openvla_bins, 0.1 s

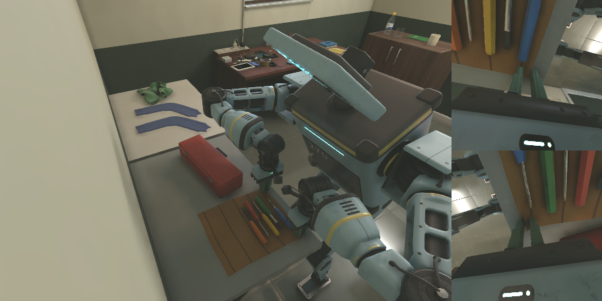R 150 147 929, 0 77 64, -89 29 -35, 14. L 244 265 784, 0 77 64, 89 -29 35, 17. Base. Camera 719, -1 -77 -64

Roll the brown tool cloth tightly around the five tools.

127 129 127 128 128 128 17 127 129 127 127 128 128 26 128 128 128
